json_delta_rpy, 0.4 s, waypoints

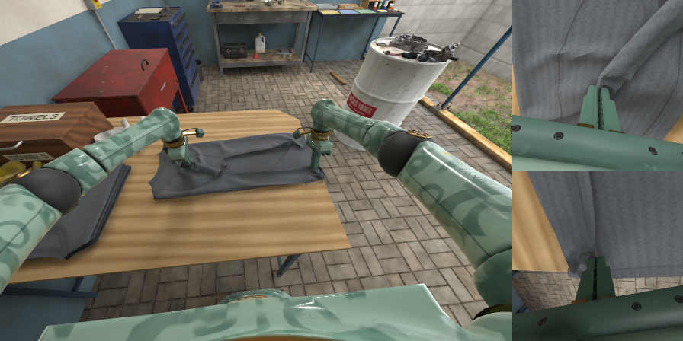R 563 -280 829, -29 -1 -96, 95 6 -29, 2. L 610 226 847, 12 1 -99, -99 -7 -12, 4. Base. Head -5 52. Camera 143 -7 1361, 61 -5 -79, -9 -100 0

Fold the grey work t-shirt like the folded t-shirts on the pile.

{"right": {"position": {"x": 9.0, "y": 1.1, "z": -0.5}, "rotation": {"roll": 0.5, "pitch": -5.8, "yaw": -0.1}}, "left": {"position": {"x": 15.6, "y": 1.7, "z": -3.0}, "rotation": {"roll": 0.5, "pitch": -3.1, "yaw": 0.3}, "grip": 0.02}, "base": {"forward": 0.2, "left": 0.1, "turn_left": 0.0}}
